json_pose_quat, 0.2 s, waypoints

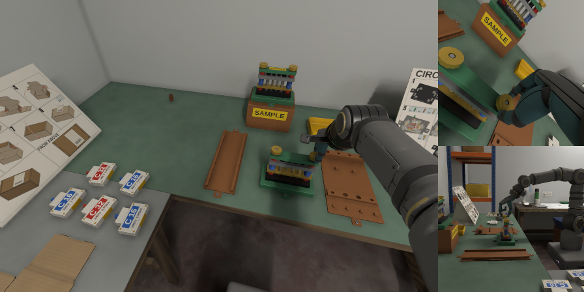R 467 10 932, -1 1 -100, 100 -7 -1, 12, tips 12 22 104, 12 58 105, 6 36 55. Base. Camera 20 177 1345, 71 17 -69, 23 -97 0
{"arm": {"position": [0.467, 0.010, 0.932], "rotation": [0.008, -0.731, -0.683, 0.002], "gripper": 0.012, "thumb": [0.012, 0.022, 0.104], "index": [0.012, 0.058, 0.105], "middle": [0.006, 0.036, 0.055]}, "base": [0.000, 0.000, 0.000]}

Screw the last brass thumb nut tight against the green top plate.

{"arm": {"position": [0.468, 0.011, 0.933], "rotation": [0.003, -0.892, -0.453, -0.002], "gripper": 0.000, "thumb": [0.014, 0.034, 0.101], "index": [0.014, 0.043, 0.101], "middle": [0.006, 0.036, 0.054]}}
